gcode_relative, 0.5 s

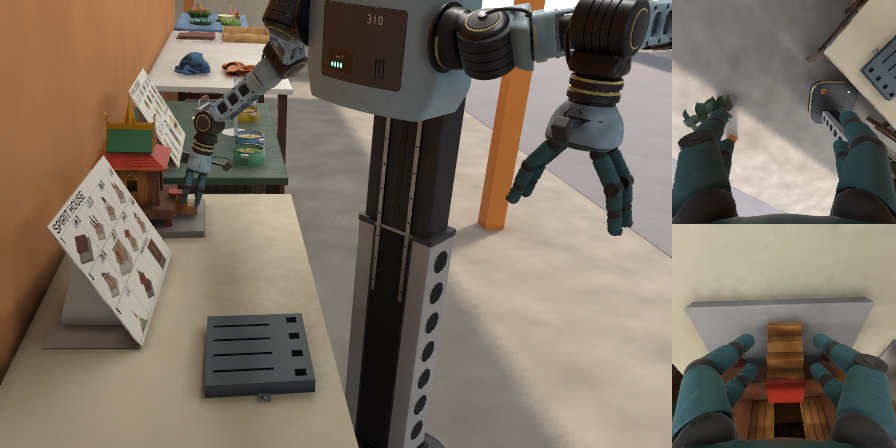R 39 -643 816, 24 -11 -96, 61 79 7, 60, tips 19 -38 131, 19 38 131, -19 38 131, -19 -38 131. L 302 505 1217, 0 0 -100, 0 -100 0, 112, tips 19 66 131, 19 -66 131, -19 -66 131, -19 66 131. Base. Camera 1070 760 1500, -70 -58 -40, -66 75 6

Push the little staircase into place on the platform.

T1 G91 G1 X5.0 Y-2.2 Z-19.9 A-0.2 B0.1 C0.1 S60.2
